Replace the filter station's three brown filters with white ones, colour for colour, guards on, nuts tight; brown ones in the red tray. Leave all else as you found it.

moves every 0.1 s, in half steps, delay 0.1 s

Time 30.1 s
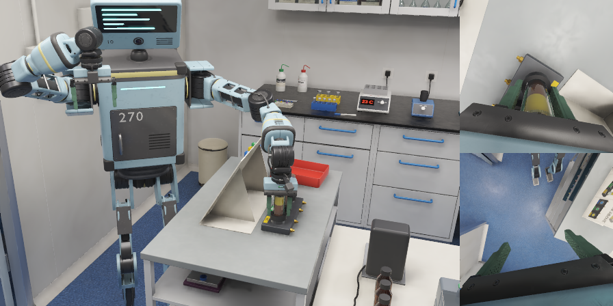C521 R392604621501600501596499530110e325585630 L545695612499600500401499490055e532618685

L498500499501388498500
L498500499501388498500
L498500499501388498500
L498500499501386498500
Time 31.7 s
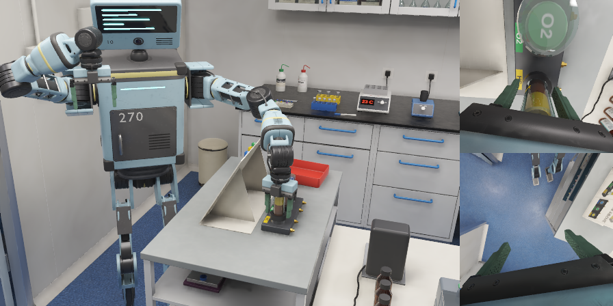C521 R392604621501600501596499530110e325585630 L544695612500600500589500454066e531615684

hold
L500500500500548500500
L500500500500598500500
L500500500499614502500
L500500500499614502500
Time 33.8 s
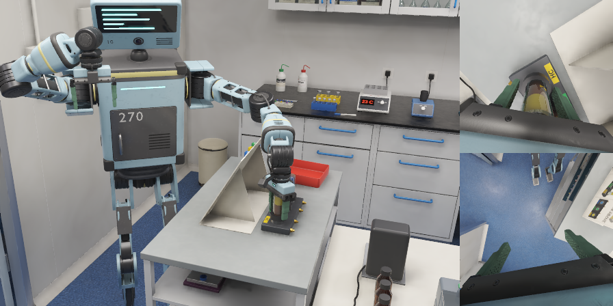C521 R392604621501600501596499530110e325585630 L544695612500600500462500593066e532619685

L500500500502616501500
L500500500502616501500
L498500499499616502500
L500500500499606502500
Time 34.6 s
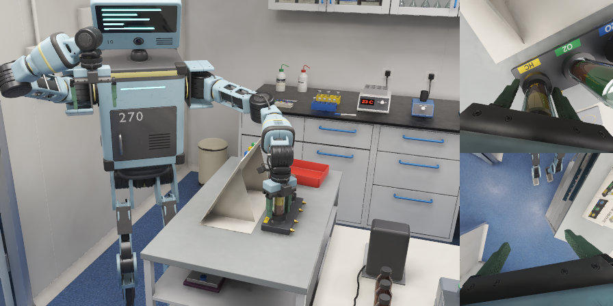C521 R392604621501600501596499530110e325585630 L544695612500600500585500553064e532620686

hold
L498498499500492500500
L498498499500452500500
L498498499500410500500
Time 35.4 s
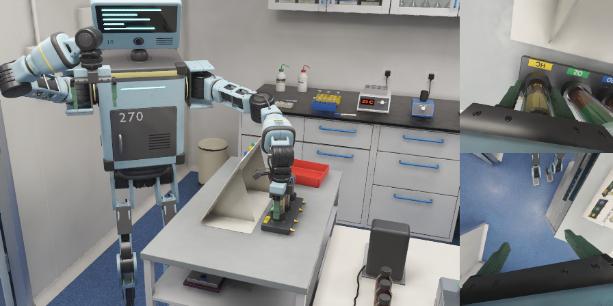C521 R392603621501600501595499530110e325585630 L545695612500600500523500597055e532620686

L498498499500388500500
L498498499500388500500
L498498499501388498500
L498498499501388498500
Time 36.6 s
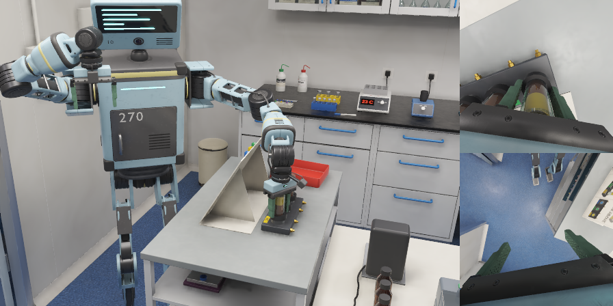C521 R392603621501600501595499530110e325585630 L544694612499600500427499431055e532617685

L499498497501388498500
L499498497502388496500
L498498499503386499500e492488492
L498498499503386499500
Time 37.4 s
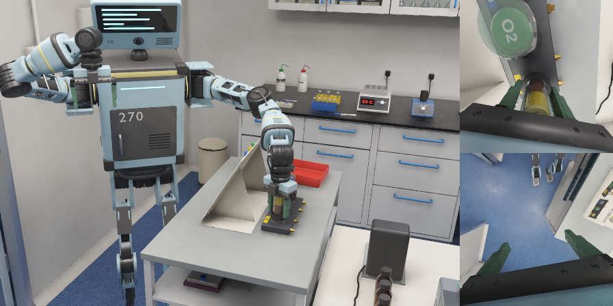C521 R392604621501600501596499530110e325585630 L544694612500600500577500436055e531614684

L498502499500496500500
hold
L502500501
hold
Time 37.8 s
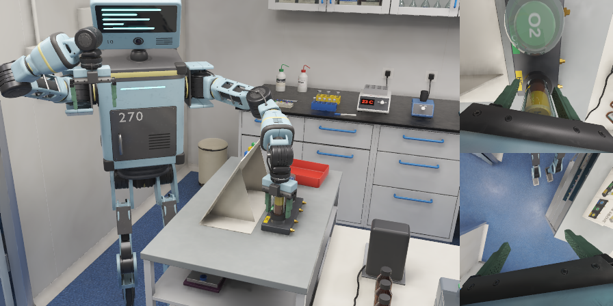C521 R392604621501600501596499530110e325585630 L544694612500600500583500445066e531615684

hold
hold
L502492501500530500500
L502484501500554500500
L500488500500540500500
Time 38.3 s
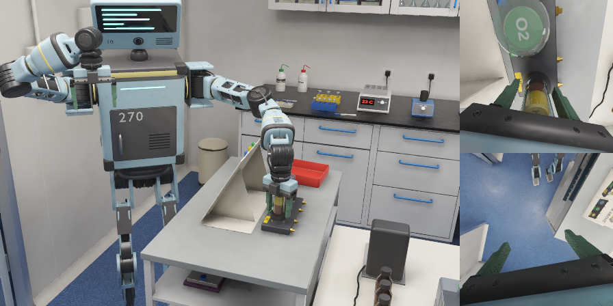C521 R392604621501600501596499530110e325585630 L545693612500600500574500433066e531614684

hold
L500500500
hold
hold
hold
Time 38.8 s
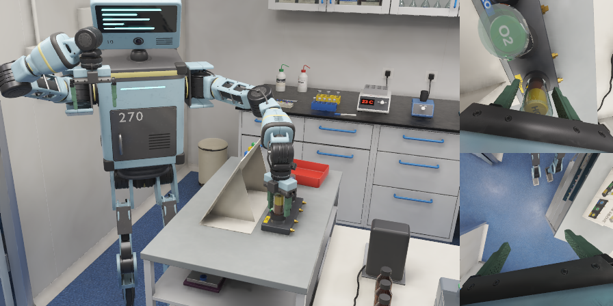C521 R392604621501600501596499530110e325585630 L544692612500600500566500425066e532614685

hold
L500500500500500500462
hold
hold
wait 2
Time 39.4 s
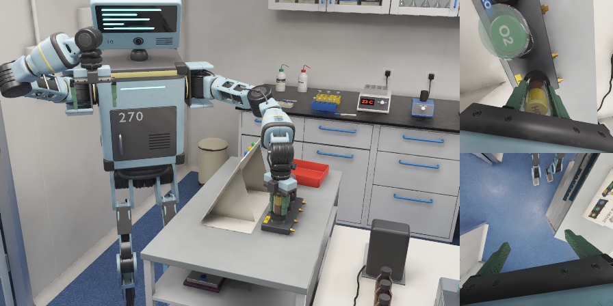C521 R392604621501600501596499530110e325585630 L544692612500600500566500425039e532614685

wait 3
L500492500
L500484500
L500486500
hold
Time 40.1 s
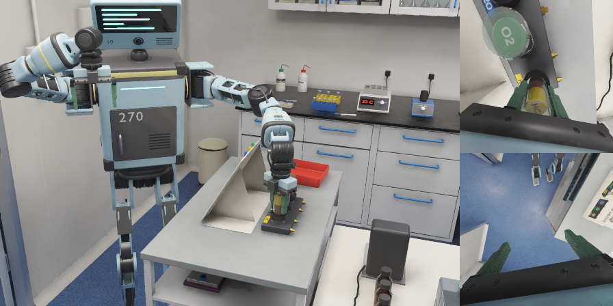C521 R392604621501600501596499530110e325585630 L544690612500600500566500425039e532613685

hold
L500482500
L500462500
L500440500
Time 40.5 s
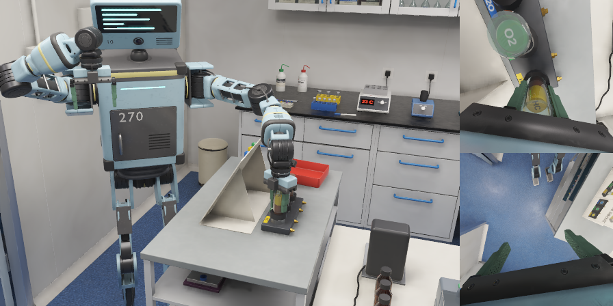C521 R392604621501600501596499530110e325585630 L544687612501600500566500425039e533610686

L500426500
L500422500
L498428499
L500442500
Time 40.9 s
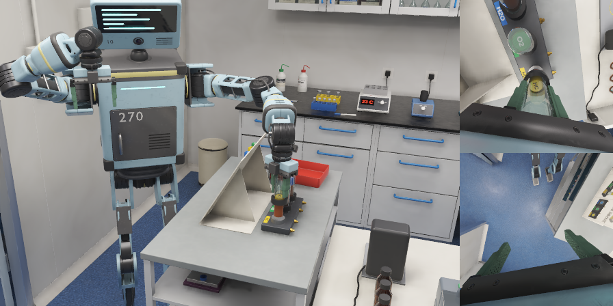C521 R392603621501600501595499530110e325585630 L545674612501600500566499425039e534604687

L500460500
L500480500
hold
hold
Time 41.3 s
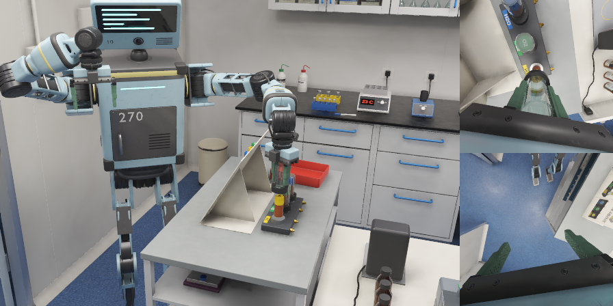C521 R392604621501600501596499530110e325585630 L544664612500600500566500425039e534600688

hold
L507484518
L516470539
L529472566e542472565
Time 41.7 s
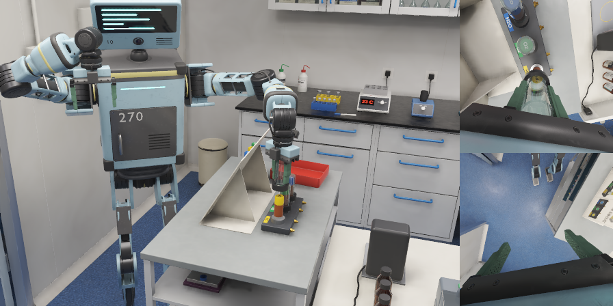C521 R392604621501600501596499530110e325585630 L546662615501600500566499425039e535599690

L537482587
L539490597501500503500
L541496600
L541500600
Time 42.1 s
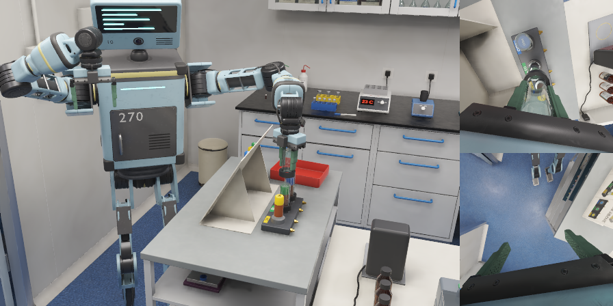C521 R392603621501600501595499530110e325585630 L554658634500600500566500425039e545595708

L541500600
L542502600
L539508597
L535534586
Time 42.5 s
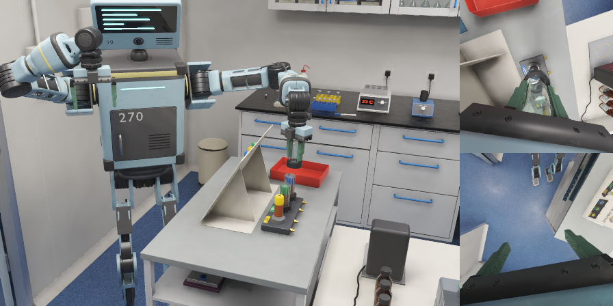C521 R392604621501600501596499530110e325585630 L563659656500600500566500425039e552598730

L529562571
L519586552
L513598531
L511604524
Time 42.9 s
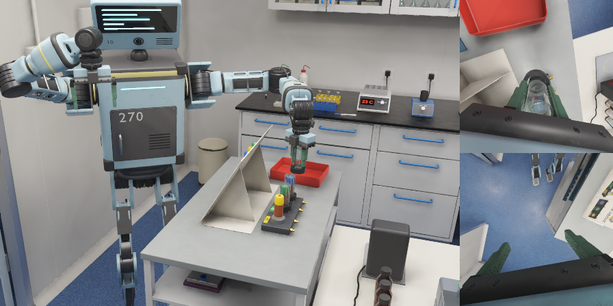C521 R392604621501600501596499530110e325585630 L568674670500600500566500425039e554606744

L510600524
L509592521
L506578516
L504556510e500518494
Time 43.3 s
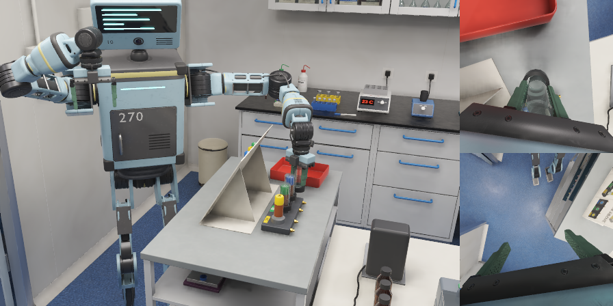C521 R392603621501600501596499530110e325585630 L570697674500600500566500425039e554612743

L502536505e500518496
L501522503
L498512499498500499527
L500508500500500500500
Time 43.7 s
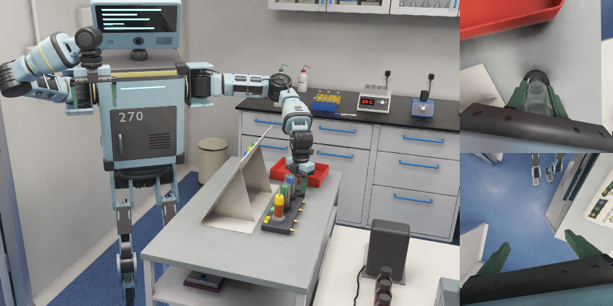C521 R392603621501600500595499530110e325584630 L571703675500600500566500425041e554614743

hold
hold
hold
hold
L500474500
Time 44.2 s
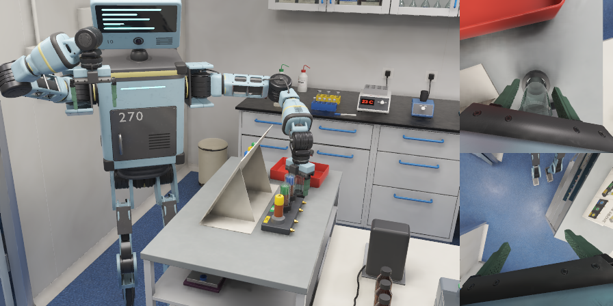C521 R392604621501600501596499530110e325585630 L571703675500600500566500425066e554614742

L498448499
L498424499
L500408500
L500410496
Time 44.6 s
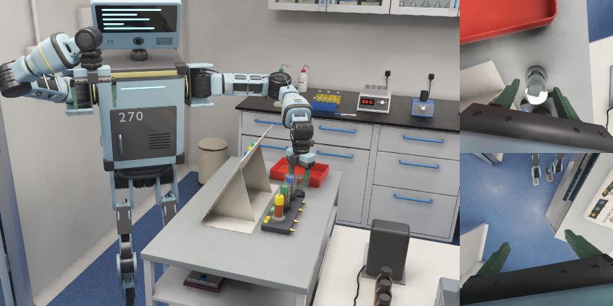C521 R392604621501600501596499530110e325585630 L571690675500600500566500425066e554613746

L495422487500500500497
L485436463
L475446440
L467466419
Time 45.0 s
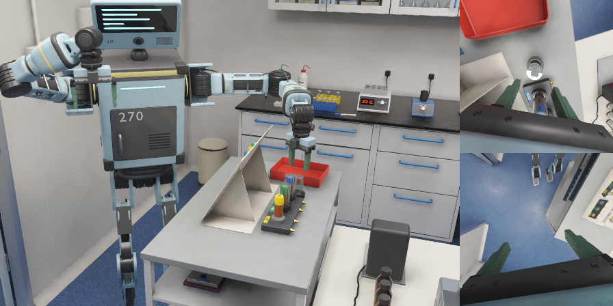C521 R392604621501600501596499530110e325585630 L568674670500600499566499425063e554610747

L460486405502500501495e494474406
L459498400
L460498399
L458502400
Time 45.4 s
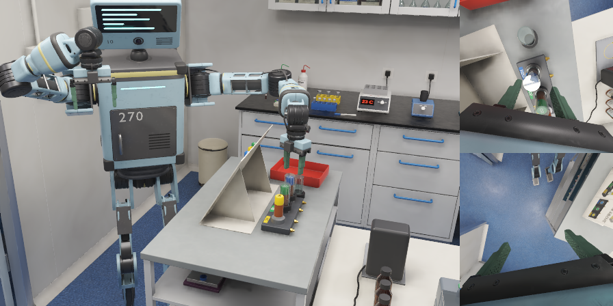C521 R392604621501600501596499530110e325585630 L560671649500600501566501425058e552605728

L457500402498500499495
L458500400
L459500400
L462504410
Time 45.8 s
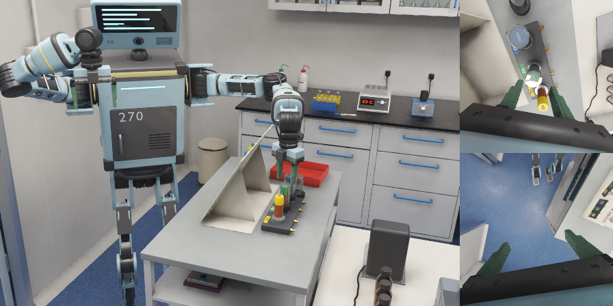C521 R392603621501600501596499530110e325585630 L551671627500600500566500425053e546605706

L467506423
L480512450
L491518475498500499497
L499514491
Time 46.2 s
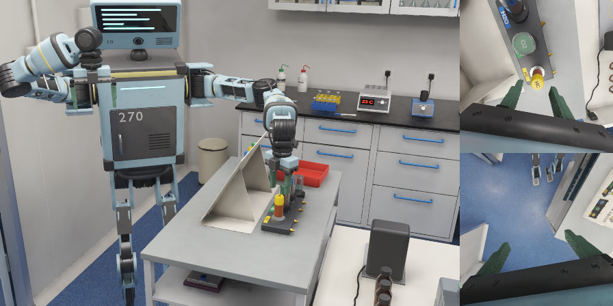C521 R392604621501600501596499530110e325585630 L544673613500600500566500425053e535607689

hold
L500500500
hold
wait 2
L500518500
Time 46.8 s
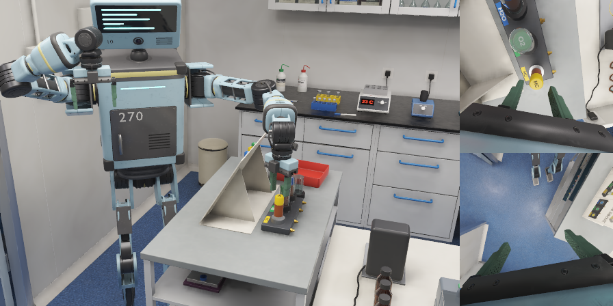C521 R392604621501600501595499530110e325585630 L544674612500600500566500425050e535608688

L500536500
L500548500
L500544500
L500536500
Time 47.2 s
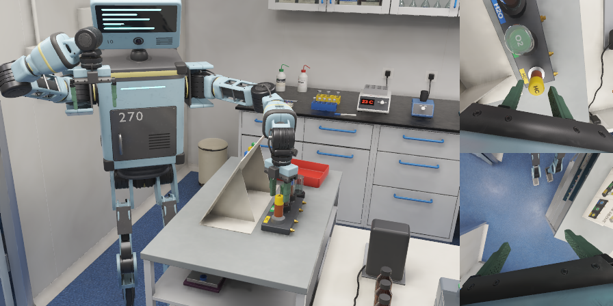C521 R392604621501600501596499530110e325585630 L544681612500600500566500425050e534612687

L500520500
L500510500
hold
hold
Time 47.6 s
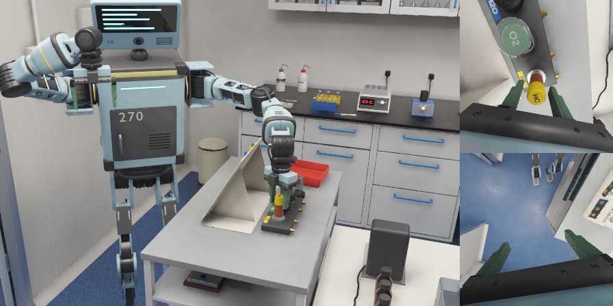C521 R392603621501600501596499530110e325585630 L544686612500600500566500425050e533614687

L500500500500500500471
hold
hold
hold
